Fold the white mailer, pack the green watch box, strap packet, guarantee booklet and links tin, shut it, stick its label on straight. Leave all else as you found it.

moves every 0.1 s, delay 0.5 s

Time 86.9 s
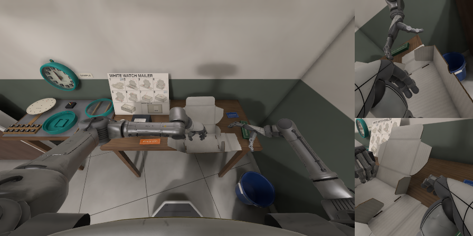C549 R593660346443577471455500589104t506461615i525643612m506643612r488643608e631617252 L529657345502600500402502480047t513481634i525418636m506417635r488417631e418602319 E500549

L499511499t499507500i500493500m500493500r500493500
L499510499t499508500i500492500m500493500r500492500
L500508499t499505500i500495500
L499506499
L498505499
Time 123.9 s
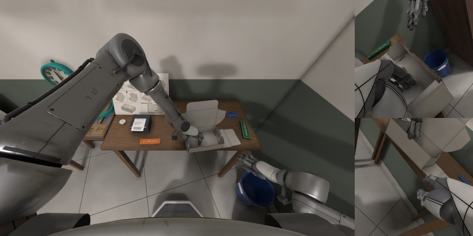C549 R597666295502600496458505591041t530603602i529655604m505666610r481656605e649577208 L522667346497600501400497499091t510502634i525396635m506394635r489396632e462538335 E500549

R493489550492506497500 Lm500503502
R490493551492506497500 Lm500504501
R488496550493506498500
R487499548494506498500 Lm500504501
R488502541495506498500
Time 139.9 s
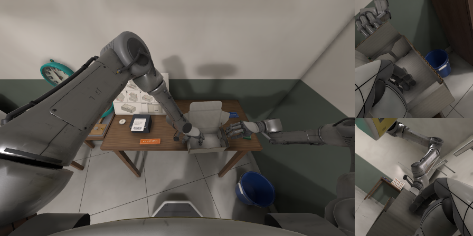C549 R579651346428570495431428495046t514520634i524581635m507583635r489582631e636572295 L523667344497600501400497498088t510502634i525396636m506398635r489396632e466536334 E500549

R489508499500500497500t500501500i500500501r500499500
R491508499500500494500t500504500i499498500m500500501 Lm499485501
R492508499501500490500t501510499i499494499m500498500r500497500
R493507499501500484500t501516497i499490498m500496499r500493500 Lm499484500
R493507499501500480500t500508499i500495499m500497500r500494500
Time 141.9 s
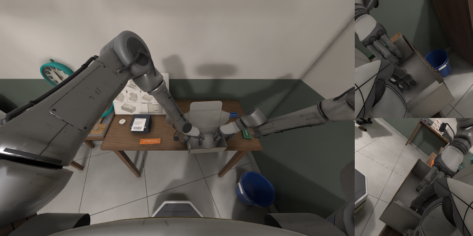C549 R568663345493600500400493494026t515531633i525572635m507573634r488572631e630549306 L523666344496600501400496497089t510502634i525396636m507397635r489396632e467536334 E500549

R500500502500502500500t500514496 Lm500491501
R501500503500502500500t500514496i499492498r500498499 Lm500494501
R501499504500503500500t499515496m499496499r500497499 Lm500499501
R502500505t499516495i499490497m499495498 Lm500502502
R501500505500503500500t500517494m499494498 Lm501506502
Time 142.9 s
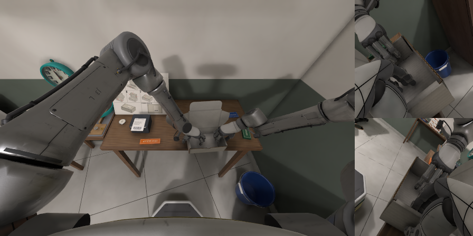C549 R569664346493600499400493497018t516535633i524568634m506570635r488570631e630550306 L524667344497600501400497497096t510502634i525396636m506383635r489396632e466536334 E500549

Rt500523492i498486496m499490497 Lm502520502
Rt500524491r500494498 Lm501520502
R501500502t500526490i498485495m499489496r500495499 Lm501519502
Rt500527489i498484495m499488496 Lm501518502
R501500502500501500500t500528488i497483494 Lm501517501
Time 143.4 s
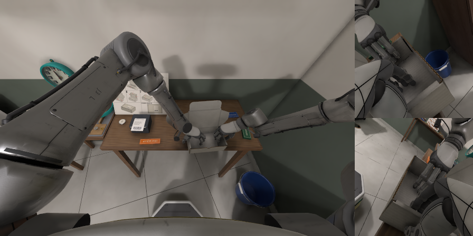C549 R569663347493600500400493499018t516536633i525568635m507570635r488571631e630550306 L524667344497600501400497497094t510502634i524397636m506386634r489396632e466536334 E500549

Rt500529488r500494498
Rt500530487i497482493m500488495 Lm500513501
Rt500531487m500487495r500493498 Lm500510502
R500498502t500532486i498481493r500494498
R500497502t500533485i498481493m499487495 Lm499506502
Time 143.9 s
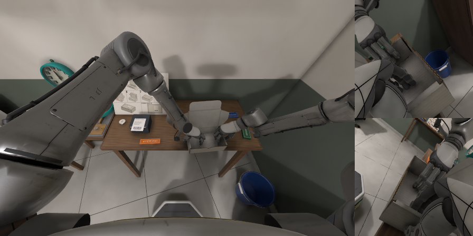C549 R569663347493600500400493499017t516536633i525568635m507570635r489571631e630550306 L524667344497600501400497498089t510502634i525396636m507397635r489396632e466536334 E500549

R499497501t500534484i498482493m499488495r500494498 Lm499505502
Rt500531485i498484494m499490496 Lm499502502
Rt500531484i497484493m499490496r500496499 Lm499499503
Rt500532484i497482493m499489496 Lm500496503
Rt500534482i497481492m499488495r500495499 Lm500495503
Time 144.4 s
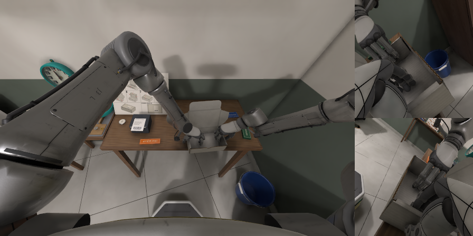C549 R569663348493600500400493500010t517539633i524563634m507566634r489568630e630550306 L524667344497600501400497498086t510502634i525396635m507403635r489396632e466536334 E500549

Rt500535481i497480491m499487494 Lm500493502
Rt500537480i495479491m499486494 Lm500491502
R499499500500500498500t501538479i495479490m499486494r500494498 Lm500490502
R499501500500500496500t500538479 Lm501488502
R499504499500500495500t500539478 Lm501487502
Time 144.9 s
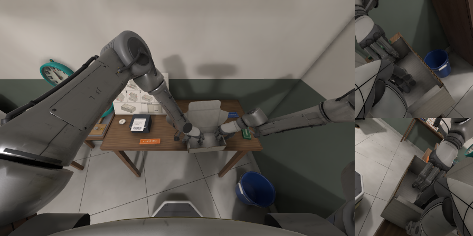C549 R569663347493600500400493500004t517542632i525561634m507563634r488566630e630550305 L524666344496600501400496498085t510502634i525396635m506405635r489396632e466536333 E500549

R500506499500500495500t500539478 Lm501486502
Rt500539478 Lm501485502
Rt500539478 Lm501484501
Rt500539478 Lm501483501
Rt500539478 Lm501482501
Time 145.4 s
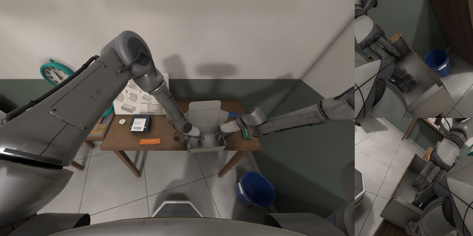C549 R569663348496600500400496500003t517541633i528559634m507562634r488564630e630549306 L523667344496600501400496498086t510502634i525396635m506403635r489396632e467536334 E500549

Rt500539478 Lm501481500
R501507499t500540478i493480490r501496499 Lm501480500
R501509499t500540478 Lm501479500
Rt505540477i494479490r500497499 Lm501478500
R501509500500501499500t505540477i497477489r500496499 Lm502479500
Rt505540477 Lm502481499
Rt505540477
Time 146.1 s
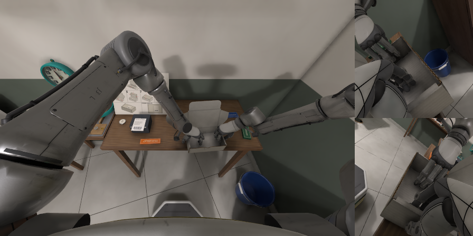C549 R569664348499600500400499500003t517541633i528559634m507562634r488564630e629548308 L523667345496600501400496497087t510502634i525396635m506402635r489396632e467536334 E500549

Rt505540477
Rt505540477i495478489 Lm500490500
Rt505540477 Lm500494501
R501511500t505540477 Lm500498502
R501513500t505540477 Lm500501502
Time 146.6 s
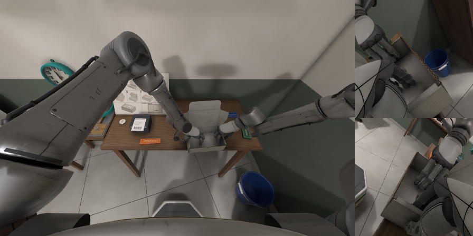C549 R569664349500600501400500500003t517541633i526559634m507562634r489564630e629548309 L523667345496600501400497497093t510502634i525396635m507390634r489396632e467536334 E500549

Rt505540477 Lm500503502
Rt505540477 Lm500505502
Rt505540477 Lm500507502
Rt505540477 Lm500509502
Rt505540477 Lm500511502
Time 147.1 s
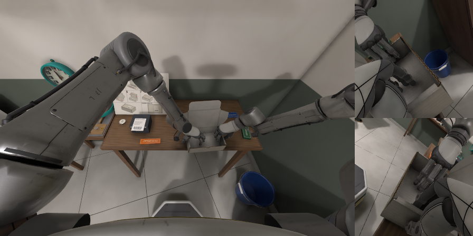C549 R569664349500600501400500500003t517542633i525559634m507562634r489564630e629548309 L524667345497600501400497497095t510502634i525396636m507385635r489396632e466537335 E500549

Rt505540477 Lm500512502
Rt505540477 Lm500514502
R501514499t505540477 Lm500515502
R501516499t505540477 Lm500517502
Rt505540477 Lm500518502
Rt505540477 Lm500519502
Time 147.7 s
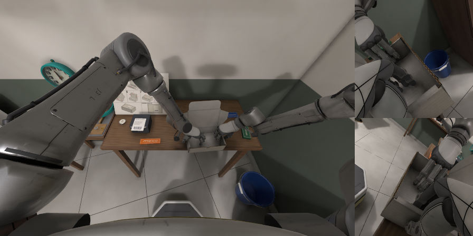C549 R569664349500600501400500500003t517542633i525560634m507562634r489564630e628548309 L524667345497600501400497498094t510502634i525396636m507387635r489396632e466537335 E500549

Rt505540477 Lm500521502
Rt505540477 Lm500521502
Rt505540477 Lm500520501
Rt505540477
Rt505537480i496480490m499488495 L495506499m500516501
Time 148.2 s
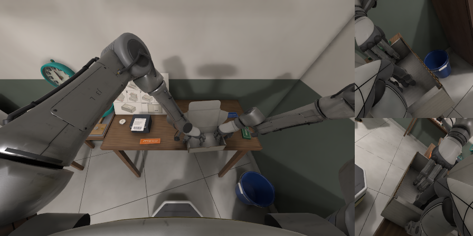C549 R569664349500600501400500500003t517542633i525560634m507562634r489564630e628548309 L524667345497600501400497498093t510502634i525396636m506389635r489396632e466537335 E500549

R501512500t503531486i496484493m499491497r500497499 L494498499
R501508500t502525490i498487495m499493498r500498500 L494489499t500498500i500501500m500505501r500501500
R501504500t502521492i501489496m499494498r500499500 L496476501m500496500
R501502499t502518493i500490496 L497467500t501497500i500503500m500491499r500503500
R500501499t501516494i499491496m499495498 L493463498m500493499
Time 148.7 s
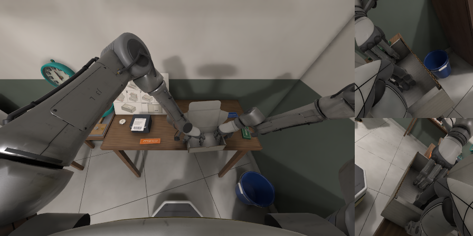C549 R569664349500600501400500500003t517542633i525560634m507562634r489564630e628548309 L524667345497600501400497498088t510502634i525396636m506398635r489396632e466537335 E500549

Rt501515495i498492497 L487463496i500501500m500498499r500501500
R500501498t501514495i499492497 L478467494t500497500i500503500r500503500
Rt501513495 L470474493t500496500i500502500m500502500r500505500
R499501499t501513496m500495499r500499500 L461481492t500499500i500501500r500500499
R497501501t501512496 L457486492t501497500i500503500m500504500r500502500
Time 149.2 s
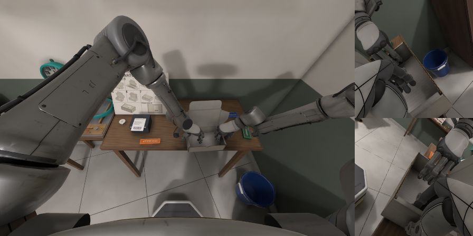C549 R569663348500600500400500500004t517541633i525561635m507562635r489564631e628547307 L522658344494600500400494498083t510500634i525398636m506404636r489397632e466527332 E500549

R494501504t501512496i499493498m500496499 L458489491t501496500i500505500m500504500r500503500
R492501508t501513496 L463491493r500505500
R490501511t501513496 L474493495t500497500i500501500m500501500
R488501513500501500500t501512496 L484496497t500492500i500503500m500503500
R488501513t501512495 L492499498t500499500i500501500m501500500
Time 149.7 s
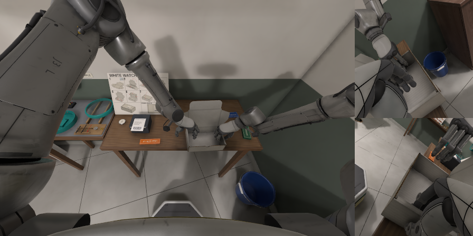C549 R569663348500600500400500500005t517540633i525561635m506562635r489564631e628547307 L507642341493600500400493498078t511496634i525401635m506403635r489401631e451510329 E500549

R489501512500501500500t501512495 L497500498t500501500
R492501509t501512496 Lm500499500
R494501506
hold
hold
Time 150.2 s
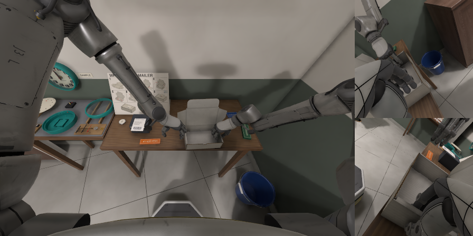C549 R565663352500600500400500501005t517540634i525561635m506562635r489564631e625548311 L494638338494600500400494498069t512491634i525405635m506406635r489406631e441506328 E500549

hold
L500500498
L502502493498501500500
L506506483494502500500
L509509471489504500500
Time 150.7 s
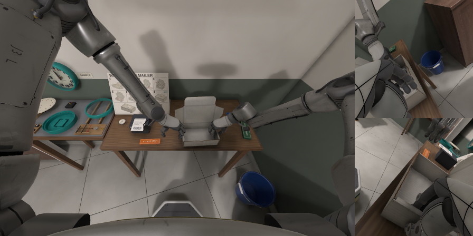C549 R562664357500600500400500501005t517540633i525560635m506562635r489564631e622549314 L493638338493600500400493498069t512491634i525407635m506406635r489406631e440506327 E500549

L512511461485506500500
L514511454483508501500
L514510450483509503500e478545513
L514508450484509504500e473552512
L512506455487507505500e469560509
L511504464491505506500e465566505
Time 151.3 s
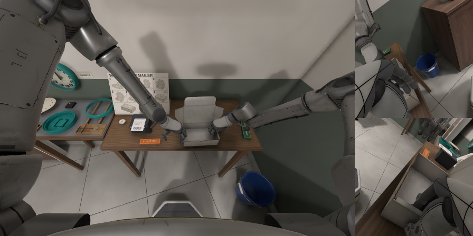C549 R562664357500600500400500501005t517540633i525560635m506562635r489564631e622549314 L496641329492599489400493503069t512491634i525407635m506406635r489406631e437513330 E500549

L509502477496501506500e463570500
L509501491502495506500e464569494
L507500505507488507500e465569488
L505498520512481506500e466567482
L501495535515473505500e467564476
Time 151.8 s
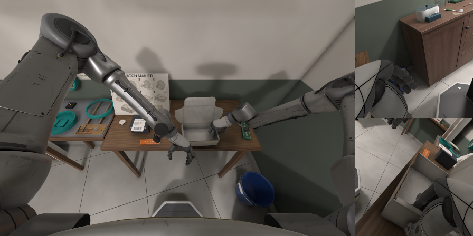C549 R562664357500600500400500501005t517540633i525560635m506562635r489564631e622549314 L504646304481592465403488520069t512491634i525407635m506406635r489406631e426538335 E500549

L493493545517466504500e468561472
L484490552517460503500e469556468
L474487554517456502500e473551466
L464485553516454500500e475543465
L457485548515455499500e478536466
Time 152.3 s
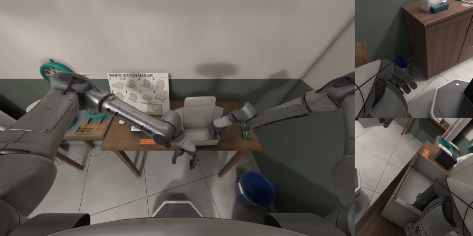C549 R562664357500600500400500501005t517540633i525560635m506562635r489564631e622549314 L507646305476592468403476505069t512491634i525407635m506406635r489406631e412565331 E500549

L453486539513459499500e482530469
L454487531511463499500e486525473
L459489523510469499500e489519478
L467491515508477499500e493512484
L478494508505485500500e496508490
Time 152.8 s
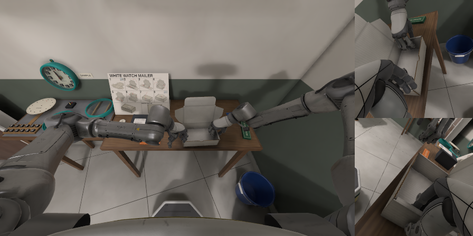C549 R562664357500600500400500501005t517540633i525560635m506562635r489564631e622549314 L498640332490598482428481433069t512491634i525407635m506406635r489406631e396593314 E500549

L490497503503493501500
hold
L501500500
L501500499500501500500
hold
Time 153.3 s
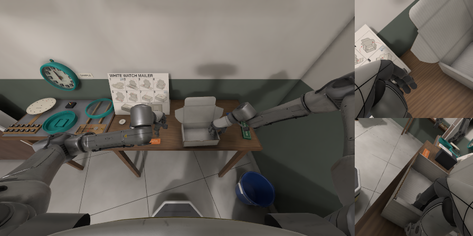C549 R562664357500600500400500501005t517540633i525560635m506562635r489564631e622549314 L475634349501600498485499401069t512491634i525407635m506406635r489406631e388606299 E500549

R499499499
hold
hold
L499499499
hold
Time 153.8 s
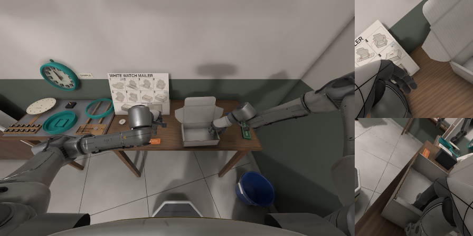C549 R562664357500600500400500501005t517540633i525560635m506562635r489564631e622549314 L474633350500600500488500401069t512491634i525407635m506406635r489406631e388606299 E500549

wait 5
Rt502509497i499495498m500497499
Rt501503499i500499499m500499499
Rt500499500i500501500m500501500r500501500
hold
Rt500499500i500501500m500501500r500502500
Rt500499500i500501500m500501500r500502500
Rt500497500i500503500m500503500r500503500
Rr500501500
hold
Ri500502500m500501500
